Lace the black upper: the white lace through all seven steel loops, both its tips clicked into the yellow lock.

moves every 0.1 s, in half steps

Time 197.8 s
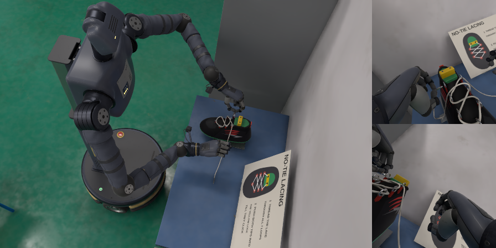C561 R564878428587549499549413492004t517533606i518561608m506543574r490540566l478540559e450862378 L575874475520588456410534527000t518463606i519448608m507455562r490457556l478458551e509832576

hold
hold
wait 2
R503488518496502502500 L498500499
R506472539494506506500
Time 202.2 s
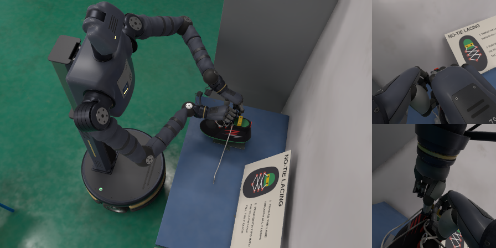C561 R572871464579558479558419494000t518538606i519552608m507544571r490540563l479540557e468865413 L573873470519587455410534528000t517463606i519448608m507455562r490457556l478458551e510833573

Ri501495497m500500497l500500498
Rt500505498m500500497r500500497l501501498 Lt500496498i501504498
Rt501503499i501496498m500500497r500501498l500501498 Lt500499499i500501499
Rt500503499 Lt500501500i500499500
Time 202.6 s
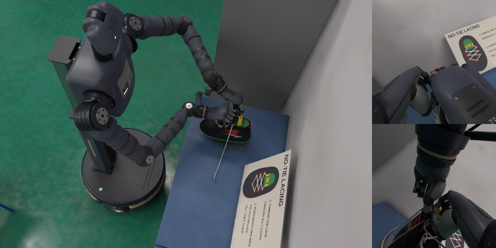C561 R572871464579558479558419494000t518539606i519552608m507544568r490540560l479540555e468865413 L573873470519587455410534528000t517463606i519448608m507455562r490457556l478458551e510833573

Rm500501500r500501500 Lt500502500i500498500
Rt500504498i500495497m500500501l500500501 Lt500504500i499496500
Lt500505500i499495500
Rt501505497i501494496l501500500 L500500500t500503500i499494500m500501505r500502503l500501504
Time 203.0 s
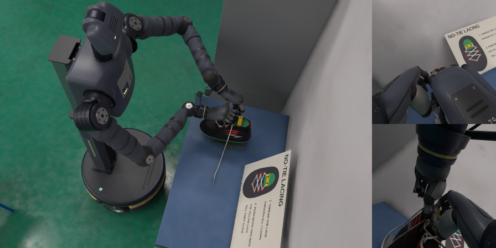C561 R572871464579558479558419494000t518539606i519552608m507544567r490541560l478541554e468865413 L573873470519587455410534528002t517466606i518444608m507455562r490457556l478458551e510833573

Rt501506497m500500499r500501499 Lt500501500m500501506r500502506l500501503
Lm500500506r500501504l501502506
Rt501507496i501492495m500501498r500501498l500500498 L499496502500498500500t500499500m499500506r500500502l500501503
R498498499499500502500 L496492502497498501500m499500506r500500502l500500503
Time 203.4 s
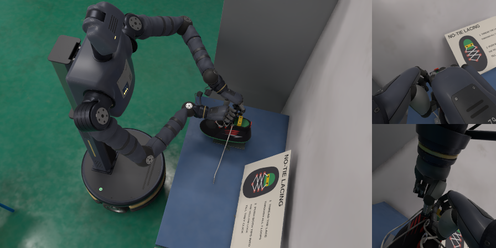C561 R572871464579558479558419494000t518539606i520552608m507544566r490542559l479541553e468865413 L573872470519587455410534527004t517467606i518439608m507456569r490459561l478460556e510833573

R496496495491502504500t501508496i501491495m500501498r500501498l500501498 L494488501489500502500m500501504l500500502
R495492490481504504500 L496486500480502506500m500500502r500500502
R494488487475504506500 L496486495474504507500m500500501r500500502
R494486484472502506500e510492485 L496486491471506508500r500500502l501500501
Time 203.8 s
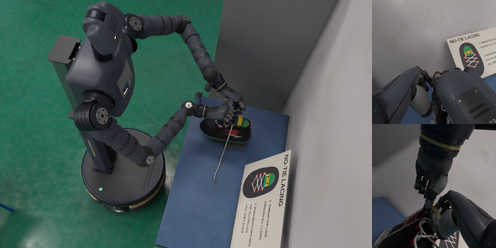C561 R571870462576558470561421502000t518539606i519551608m507545564r490543557l479542552e469865412 L572869469516581444409534524004t517467606i518439608m506457573r490459563l478460558e508834575

R493488481476502504500 L494486487475506506500r500500502
R492488479483502501500m500500499r499500499l500500499 L493488481482504503500
R491488477491500499500 L492492476490502501500r500501501l500500501
R490488475 L489494472r500501501
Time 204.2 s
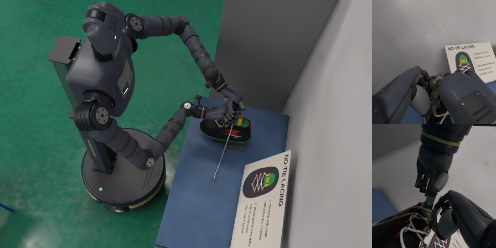C561 R569867458575554462562423512000t518539606i519551608m507545563r490543556l478542551e469864407 L571866465511573432409534522004t517467606i518439608m506457574r490459565l479460559e507836575

R491490473499498497500 L490494470
R493488474 L490494470499498497500
R493488474499500497500 L490494470e506514480
R492488476498500496500 L492496471
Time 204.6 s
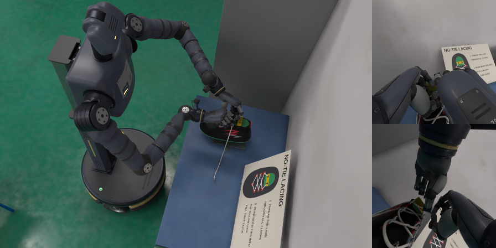C561 R568865452576553463561422513000t518538606i519551608m507545563r490543556l478542551e467864401 L568865459512572432409536521004t517467606i518439608m506457574r490460566l478460560e507839570

R492492483 L494500475498500499500
R496496488 L496504481
R499498494501498498500 L499506487
R498498499 L502506494
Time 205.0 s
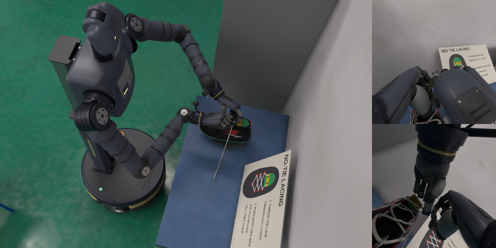C561 R567863449577552463560421514000t518538606i519551608m507545563r490543556l478542551e465864398 L568866454513572432409536521004t517467606i518439608m506457574r490460566l478460560e508842567

R499500502500500500500
R500500500
L498500499
hold
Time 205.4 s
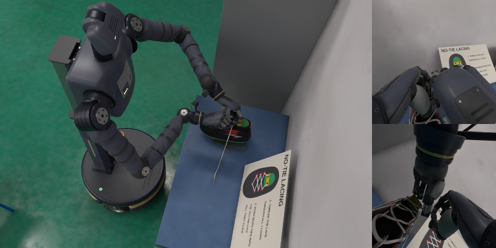C561 R566863449577552463560421514000t518538606i519551608m507545563r490543556l478542551e465864398 L568866454513572432409536521004t517467606i518439608m506457574r490460566l478460560e508842566

L500500500
hold
hold
L500504500
Lt501496500i501506500
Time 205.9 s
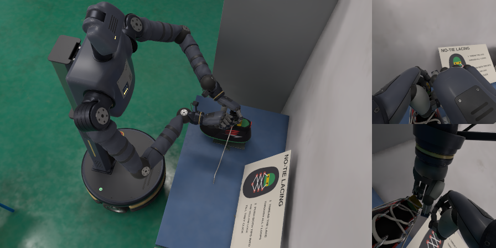C561 R566863449577552463560421514000t518538606i519551608m507545563r490543556l478542551e465864398 L568867454513572432409536521004t517467606i518439608m506457574r490460566l478460560e508842566

hold
Lt500496500i501506499
Li501506499
Lt499501500
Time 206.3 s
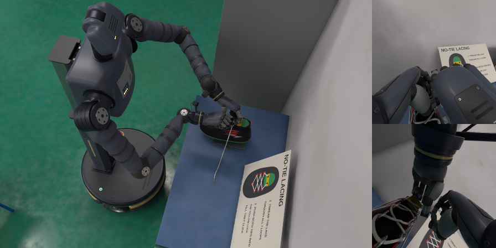C561 R566863449577552463560421514000t518538606i519551608m507545563r490543556l478542551e465864398 L568867454513572431409536521000t518463607i519446608m506457574r490460566l478460560e508843566

Lt500501499i500502499l501500499
Lt501499498i500502498m500500498r500500498l501500498
Lt501498498i500501498m500500497r500500497l501500497
Lt501496499i501503499m500500497
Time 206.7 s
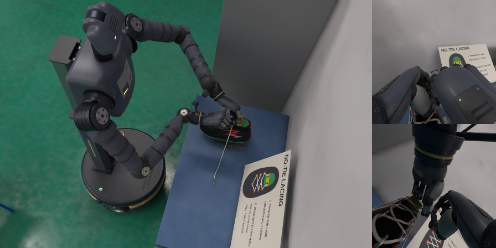C561 R566863449577552463560421514000t518538606i519551608m507545563r490543556l478542551e465864398 L568867454513572431409536521000t518464605i519448607m506457572r490460564l479460558e508842566

Lt500495499i501504499m500500497r500500497l500500498
Lm500500497r500500497l500500498
Lt500498499i500503499m500500497l500500498
Lt500499499m500500497r500499498l500499498
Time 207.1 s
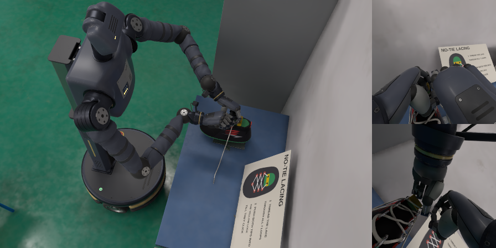C561 R566863449577552463560421514000t518538606i519551608m507545563r490543556l478542551e465864398 L568867454513572432409536521000t518463606i520447608m506457568r490460561l479460555e508842566

Rt501504498i501496498 Lm500499498
Rt501500500i500499500 Li500502499m500499500r500498499
Rt500498500i500501500 Lr500499500
Rt500497500i499503500
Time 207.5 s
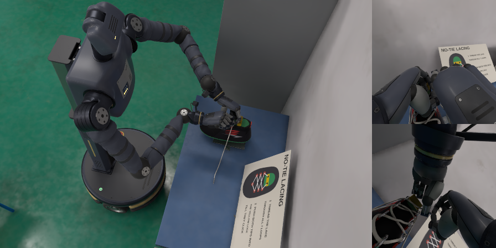C561 R566863449577552463560421514000t518538607i519551608m507545563r490543556l478542551e465864398 L568867454513572432409536521000t518463606i519448608m506456567r490459560l478459554e508842566

Rt500496500i500505500
Rt500494500i499509500m500500502r500499502l500499501 Lt500497499i500503498
Rt500497500m500500504r500499504l501497503
Rt500499500m500500506l501498505
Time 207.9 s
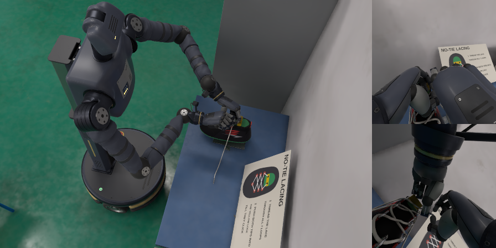C561 R566863449577552463560421514005t518532607i518560608m507545565r490542558l478540552e465864398 L568867454513572432409536521000t518463606i519448608m506456567r490459560l478459554e508843566

Rm500500506r500499506
Rm500500505l500500502
R498498496m499499505r500499505l500501503
R495496492
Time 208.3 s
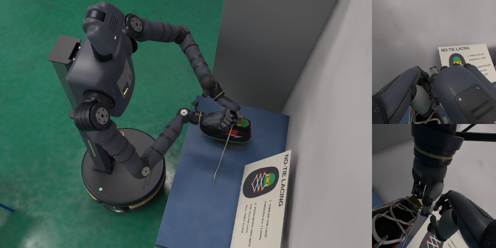C561 R566863449577552463560421514005t518533607i518561608m507544572r490541564l478539556e465864398 L568867454513572431409536521000t518463606i519448608m506456567r490459560l478459554e508843566

R493494481503500499500l500500503e497494479
R490490470506498499500m500500501 L498496499500498500500
R490490463512496496500 L499492497497496501500
R492494457523496493500 L498488496494494501500
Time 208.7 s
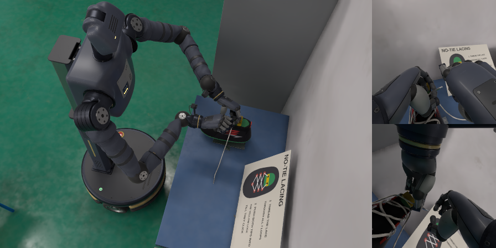C561 R565861443579552467558419511005t518533607i518561608m506544574r490540566l478539559e463863392 L568866454514571431409536519000t518463606i519448608m506456567r490459560l478459554e507843566

R492498452530496490500l501500501 L498484496493492500500
R492502452533494490500 L498484496492492502500
R492502452534492488500 L496482495492492502500
R493502451534494488500e466492460 L496482495492490502500
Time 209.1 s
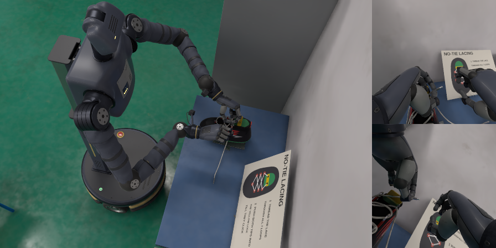C561 R563861435583552481553415496005t518533607i518561608m506544574r490540566l479539560e455863383 L567863453516568428407536513000t518463606i519448608m506456567r490459560l478459554e505846565

R493502455531494492500 L498478496492490502500
R496500462527494491500 L502472501491490499500
R496502473520496494500 L506464506489490495500
R498502485512498496500 L509450513487490491500e494506501
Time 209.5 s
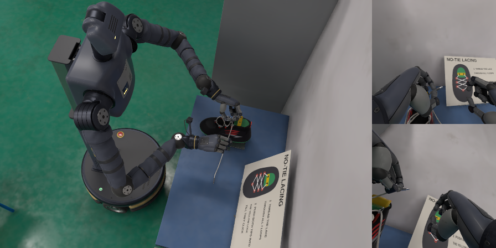C561 R562862426587548497547414478005t518533607i518561608m506544574r490540566l479539560e449862377 L568856453523562425407537502000t518463606i519448608m506456567r490459560l478459554e503849563

R499500494 L511442516486488489500
L513436517486488489500
R500500500 L512434515486490489500i501503498
L511432509487488487500
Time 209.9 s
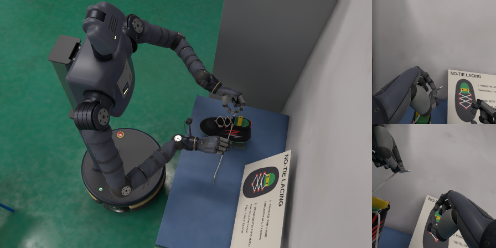C561 R562862425588548498546414477005t518533607i518561608m506544574r490540566l479539560e448862377 L571842456534551421411544490000t518463606i519448608m506456567r490459560l478459554e502851563

L506428499488488485500e507506478
L502422485492490486500
L499420476496490488500
L497422472496490488500
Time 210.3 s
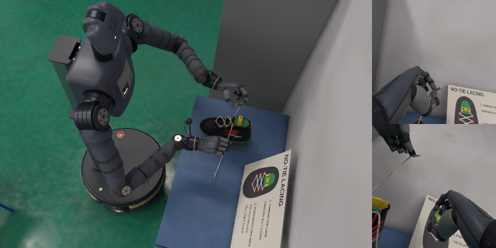C561 R562862425588548498546414477005t518533607i518561608m506544574r490540566l479539560e448862377 L572825454545542421417551480000t518463606i520448608m506456567r490459560l478459554e505851556

L497436475498490489500
L497454482498494492500e520492468
L498474489
L499490497498498499500
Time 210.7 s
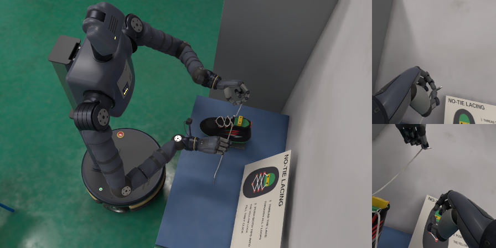C561 R562862425588548498546414477005t518533607i518561608m506544574r490540566l479539560e448862377 L572814450551538423421556475000t518463606i520448608m506456567r490459560l478459554e509850549

hold
L500500500500500500500
hold
hold
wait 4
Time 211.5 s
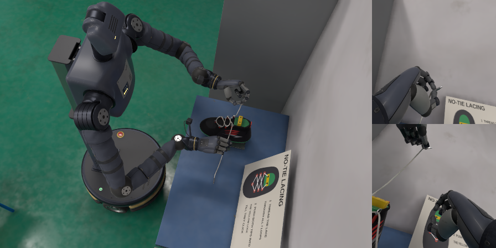C561 R562862425588548498546414477005t518533607i518561608m506544574r490540566l479539560e448862377 L572814450552538423421556475000t518463606i520448608m506456567r490459560l478459554e509850548

R495500490501500503500 L500504504506500499500
R490500479501500506500 L502510511510500495500
R480502464501498510500 L505518518521500490500
R473502450500498514500e471470448 L508528524529498485500
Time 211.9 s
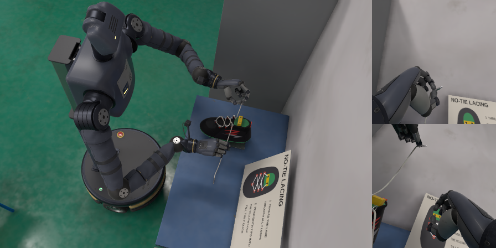C561 R560862422586550498548416476005t518533607i518561608m506544574r490540566l479539560e445860373 L572816451553541425423559478000t518463606i520448608m506456567r490459560l478459554e509849552

R469504440499498516500e468460439 L510530530531498484500
R467502436501498517500e465454440 L508532531534500484500
R467504436501498517500e464452441 L510532533534500484500
R468504439501498517500e464448444 L511534531534498484500
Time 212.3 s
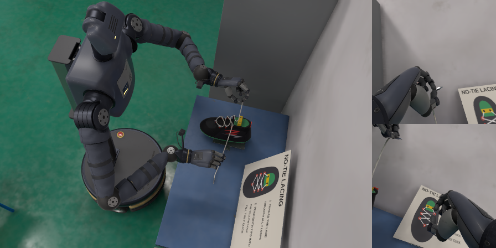C561 R552863407579562500560424477005t518533607i518561608m506544574r490540566l479539560e437850360 L575824459560551439433574496000t518463606i520448608m506456567r490459560l478459554e509845561

R468504439501498517500 L511534531534498484500
R467504436501498517500 L510534530534500484500
R467504436500496519500 L510534530535500482500
R469502437500496519500 L510534530534498484500e495480530
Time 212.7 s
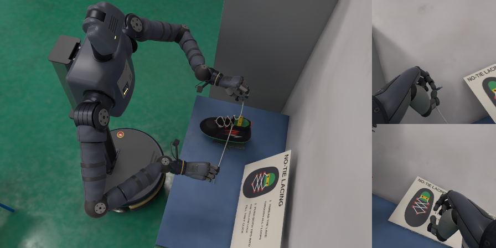C561 R544865394570572502570433478005t518533607i518561608m506544574r490540566l479539560e429837349 L578831466568557454443581516000t518463606i520448608m506456567r490459560l478459554e507842568

R469502437501498517500 L510534533534498484500
R469504437501498517500 L511534531534498484500
R467506436501498517500 L511536531534500484500
R469504437501498517500 L510536530534500484500
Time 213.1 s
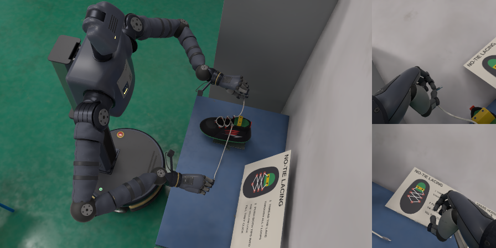C561 R536866380560580504579442478005t518533607i518561608m506544574r490540566l479539560e421822342 L581839474576557469454581536000t518463606i520448608m506456567r490459560l478459554e506838574

R472502447500498514500 L507532523534500484500
R479502458500498512500 L506526513534502484500
R487502475 L503518499533504485500e511482505
R495502490500500504500 L499514490535506486500
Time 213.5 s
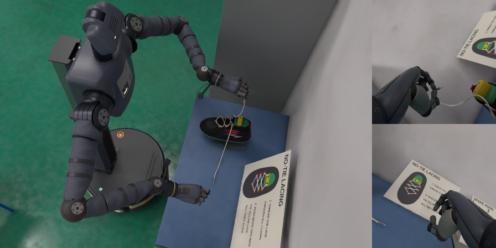C561 R531867371553585505584449479005t518533607i518561608m506544574r490540566l479539560e417813340 L582845477583553482464574557000t518463606i520448608m506456567r490459560l478459554e506836576

L498510485536508488500
L496510481536508488500
R500498500 L495508478534508488500
L497508479534508488500
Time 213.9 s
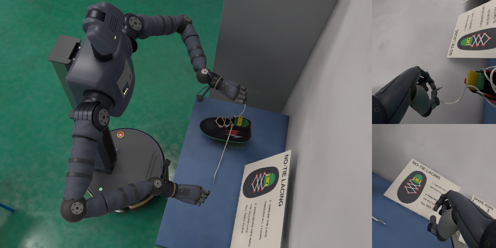C561 R531867371552586505584450479005t518533607i518561608m506544574r490540566l479539560e417812340 L582847473587548491475559577000t518463606i520448608m506456567r490459560l478459554e510832574

L496508481534508488500
L496510481535508486500
L497510482536508488500e524476485
L497508482535508489500e525472483
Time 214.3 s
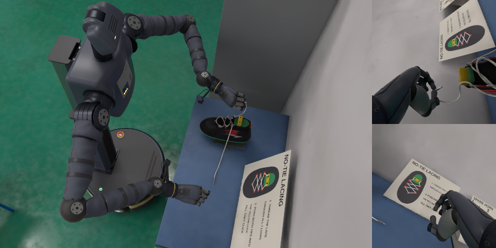C561 R531867371552586505584450479005t518533607i518561608m506544574r490540566l479539560e417812340 L581849469592540498485539591000t518463606i520448608m506456567r490459560l478459554e515828571

L497508482534508488500t501497499e522476483
L496510481535508486500e522478481
L496510481535508486500
R500500500 L496510483534508488500
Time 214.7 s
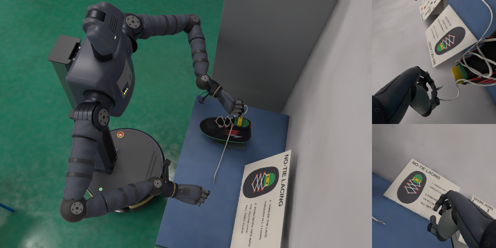C561 R531867371552586505584450479005t518533607i518561608m506544574r490540566l479539560e417812340 L580850465595530502494515599000t518463606i520448608m506456567r490459560l478459554e519823566

L497514486530506490500
L498516489521504492500
L499520494512502496500
L499522497506502499500
